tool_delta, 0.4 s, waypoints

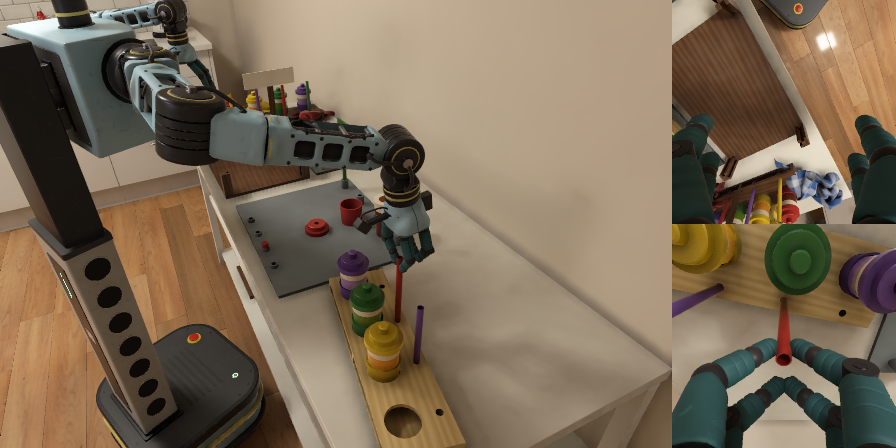R 109 519 662, 12 99 6, -42 0 91, 7, tips 19 -11 131, 19 11 130, -19 6 130, -19 -6 130. L -467 410 1403, 0 100 5, -100 0 8, 112, tips 19 66 131, 19 -66 131, -19 -66 131, -19 66 131. Base. Camera 707, -3 55 83, 100 5 0

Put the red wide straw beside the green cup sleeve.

R501500505500500500493t500508497i500485494m500490495r500510495 L500500500 B500500500
